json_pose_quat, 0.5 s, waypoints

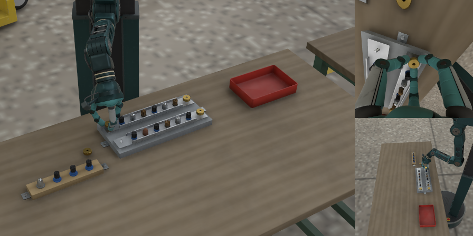R 334 8 46, 0 0 -100, -96 -29 0, 23, tips 0 -19 153, 17 10 153, -17 10 153. Base. Camera 1784 60 1229, -77 9 -63, 8 100 4
{"arm": {"position": [0.334, 0.008, 0.046], "rotation": [0.000, 0.804, -0.595, -0.003], "gripper": 0.023, "thumb": [0.000, -0.019, 0.153], "index": [0.017, 0.010, 0.153], "middle": [-0.017, 0.010, 0.153]}, "base": [0.000, 0.000, 0.000]}

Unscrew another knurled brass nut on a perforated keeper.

{"arm": {"position": [0.335, 0.008, 0.046], "rotation": [0.001, 0.933, -0.361, -0.001], "gripper": 0.004, "thumb": [0.000, -0.007, 0.146], "index": [0.001, 0.000, 0.144], "middle": [-0.001, 0.001, 0.144]}}
